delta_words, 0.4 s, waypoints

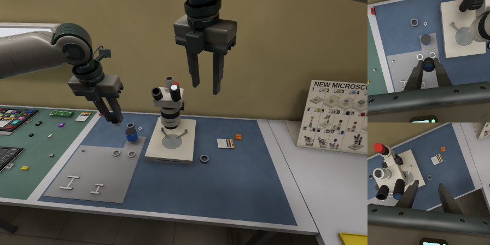R 63 222 416, 14 97 20, 80 1 -60, 56. L -244 361 442, 2 98 19, 100 0 -10, 31. Base. Camera 579, 0 66 75, 100 0 0

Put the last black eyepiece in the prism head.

R right 25 down 162 away 6 tipnear 9 cw 27 tipleft 11 L right 100 up 124 near 19 tipaway 14 cw 1 tipright 2 close 31 B500500500
